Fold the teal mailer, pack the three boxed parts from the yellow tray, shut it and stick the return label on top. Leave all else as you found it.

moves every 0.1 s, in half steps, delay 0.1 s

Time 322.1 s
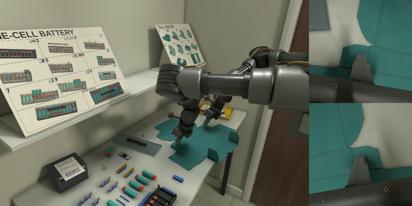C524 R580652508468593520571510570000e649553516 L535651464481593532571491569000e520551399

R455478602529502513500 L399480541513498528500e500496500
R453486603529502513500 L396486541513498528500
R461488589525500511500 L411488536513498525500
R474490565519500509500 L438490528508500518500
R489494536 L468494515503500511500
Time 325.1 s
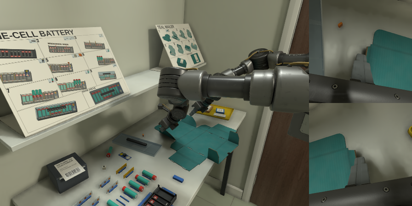C524 R562645527452580536571511569000e647556514 L517645482465580548571489570000e521554400

R464514465489498509500 L532514534
R467512468 L531512531504500496500
R471516469 L533514529501500501500e523510537
R474520472501500499500 L528520525
R473526476 L524526527499500501500
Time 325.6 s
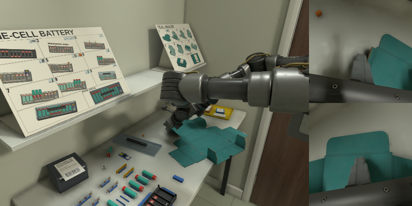C524 R554649519448580531570519569000e643560510 L525649490470580552570481569000e523558404

R475530480 L520530526
R484528488 L512526516
R494522495 L506522505
hold
L503504500
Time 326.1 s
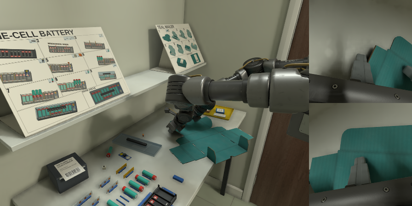C524 R550655516449580531570518569000e638566504 L528655494469580552570482569000e528562409

hold
hold
hold
L493482496500502500500
L488462495500508500500
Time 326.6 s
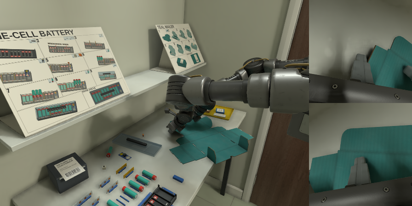C524 R550655516449580531570518569000e638566504 L528655493470580552570482569000e528563409

L505446510500522500500
R504500501 L534452528500534500500
R519488506500504500500 L560474541500534500500
R539476511500508500500 L576500544500526500500
R563476516500518500500 L576520541499520501500
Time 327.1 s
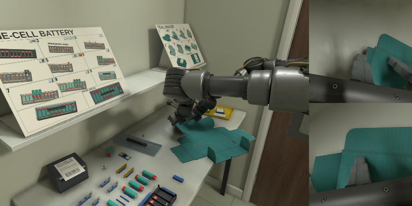C524 R552654516450580532571517568000e639565505 L535646498481580557583482553000e526556409

R586486515500528500500e540484539 L571528537500516500500e536518543
R594494512500534500500e540494533 L548536524500510500500
R591498512500534500500e537500528 L525538511
R568512508499526499500 L506526503
R539524505499516499500 L500512500
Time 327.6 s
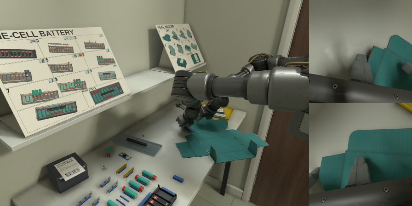C524 R573651519458580543585518549000e649562514 L547654505486580558588483545000e534561417

R517530502 L500510500
R504526501501502499500 L497516497
R483516498501494499500 L485514489500494500500
R461512495500486500500 L469508480500486500500
R437512489500478500500 L449508470499480499500
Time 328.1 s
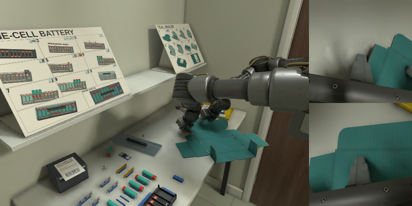C524 R575655519460580545587517547000e650565514 L546656504485580558587482547000e535563417

R423512484499474499500 L439508464499474499500
R414512482499472499500 L431508457499472501500
R414512479497472500500 L434508454499472501500
R427512480499474501500 L440508457499476501500
R441512482499480501500 L454508467499482499500
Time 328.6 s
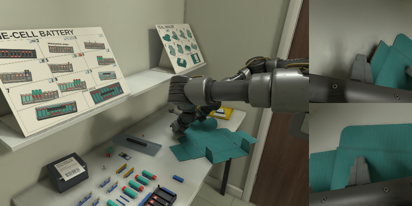C524 R557655516452580535575517564000e642565508 L533656494473580554575482564000e529564410

R463512488499488501500 L469508480497488500500
R483512495 L483508492
hold
R496512499499498499500
hold
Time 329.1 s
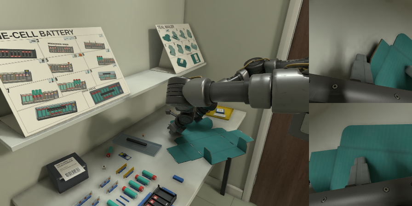C524 R552655514449580532571518569000e639566504 L529656491470580552570482569000e527564408

hold
R513490504500504500500 L490498496500502500500
R534472507500512500500 L489490498499506501500
R562470512500524500500e533474538 L489484503497514506500
R581484511499532501500e533488532 L496480510496522507500
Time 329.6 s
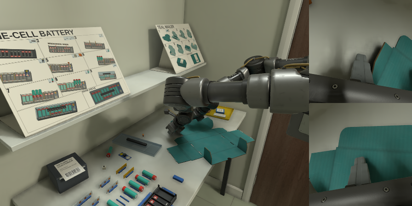C524 R556652515451580535574517565000e641564507 L527655491471580552572483567000e526563406

R594494515499538501500e534500528 L496482513495528509500
R591500515499538499500e528508520 L497486516495530509500
R563512511499530499500 L494490516495530509500
R536526505499518499500 L494492513495528509500
R516528501 L498492511495522506500
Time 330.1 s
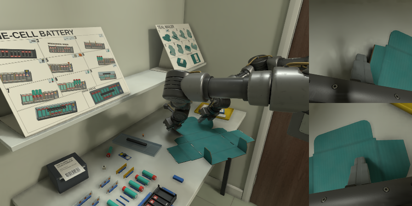C524 R576652518462580547589518541000e649563513 L526651494477580555587492548000e526558407

R507524501501502499500 L503494508497514503500
R501520499 L509494508499508501500
R501520499 L510496507500502500500
R500522500 L513494509501500496500
L516490512504500493500e500490503
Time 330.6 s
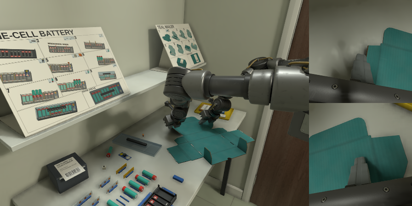C524 R577655518463579549590518540000e649567513 L528649496481581556591494540000e527556409

L522486514504500490500
L529486515505500486500
L535494518503500484500
L535504521505500486500
L539512522
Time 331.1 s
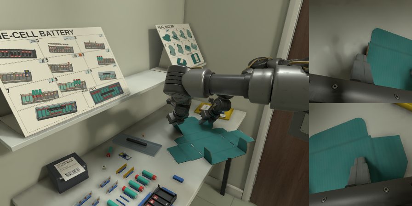C524 R577655518463579549590518540000e649567513 L535646499489580559590484540000e526554409

L539516522
L539520522
L534526519499500501500
L529532518
L527534518499500501500
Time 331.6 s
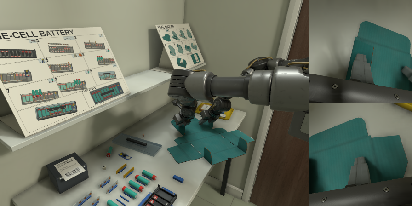C524 R577655518463579549590518540000e649567513 L544650503490580559590482540000e530559413

L516530515
L506524508
L499514504
hold
hold
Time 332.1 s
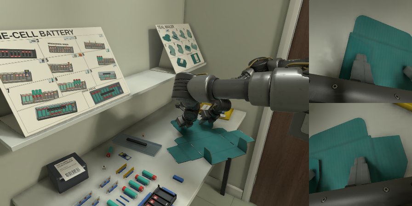C524 R577655518463579549590518540000e649567512 L547654505489580560590483540000e534563416

R480516498497492497500 L483512495499492499500
R459512495497484497500 L465514485499484499500
R432512495496474499500 L445514472499476499500
R416512492497468500500 L434516460499470499500
R410514487497466500500 L429516453497466500500e480500474
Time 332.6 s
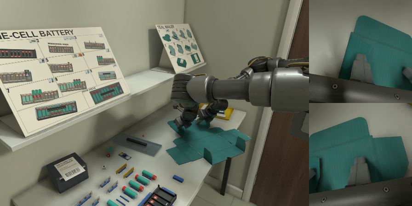C524 R569655518459580544585517550000e646566511 L541654502483579558585482550000e532563414

R413512484497466500500 L434514451497466500500e485500481
R424512483497468500500 L444514455497470500500
R438514485499474501500 L454514464496476499500
R463512491 L472514477
R480512495 L485514489496494502500
